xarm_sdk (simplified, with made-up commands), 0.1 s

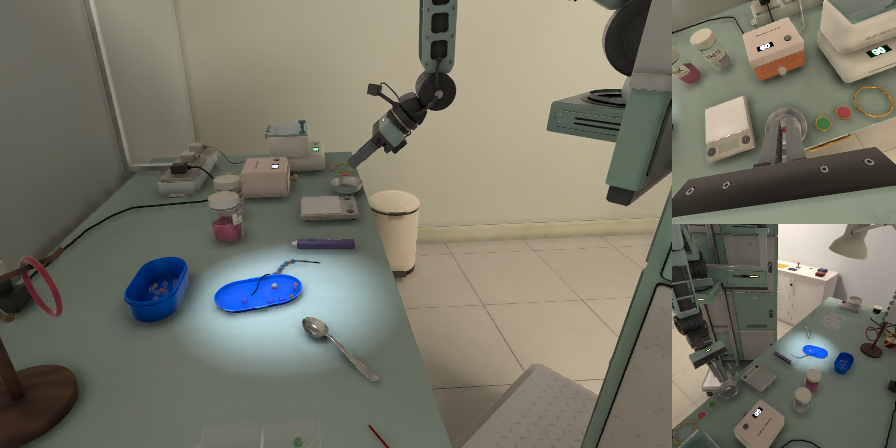R 658 82 729, 53 50 -69, 69 -72 0, 7. Camera 0 709 1016, 68 -59 -44, -66 -75 -1
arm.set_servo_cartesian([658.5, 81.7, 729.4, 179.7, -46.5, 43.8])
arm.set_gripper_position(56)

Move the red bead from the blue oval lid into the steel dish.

arm.set_servo_cartesian([656.9, 79.3, 724.6, 179.7, -46.5, 43.8])
arm.set_gripper_position(2)
